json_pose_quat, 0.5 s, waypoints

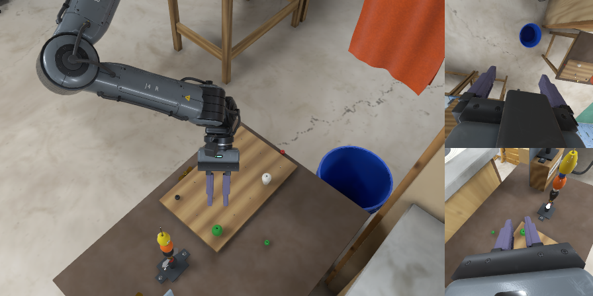R 416 -436 169, 50 -57 -65, -74 -67 2, 26. L 541 374 591, 0 0 -100, 0 -100 0, 94. Base. Camera 710 -742 1040, -37 40 -84, 74 68 0
{"right": {"position": [0.416, -0.436, 0.169], "rotation": [0.177, 0.831, -0.365, 0.381], "gripper": 0.026}, "left": {"position": [0.541, 0.374, 0.591], "rotation": [0.000, -1.000, 0.000, 0.000], "gripper": 0.094}, "base": [0.000, 0.000, 0.000]}

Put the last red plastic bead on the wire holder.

{"right": {"position": [0.416, -0.368, 0.146], "rotation": [0.070, 0.910, -0.147, 0.381]}, "left": {"position": [0.541, 0.374, 0.592]}}
